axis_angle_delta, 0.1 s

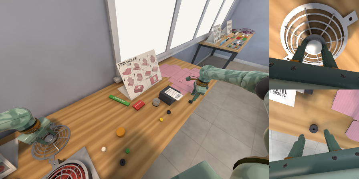R 457 -601 867, 0 0 -100, 79 -61 0, 50. L 496 343 835, 0 0 -100, 80 -61 0, 39. Base. Camera 143 -28 1384, 70 -25 -67, -34 -94 0

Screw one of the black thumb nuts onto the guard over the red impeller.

right position: 0.0 0.0 0.0
left position: 0.0 0.0 1.8; rotation: -0.34 -0.93 0.12 0.2; gripper: 2.9
base: 0.0 0.0 0.0
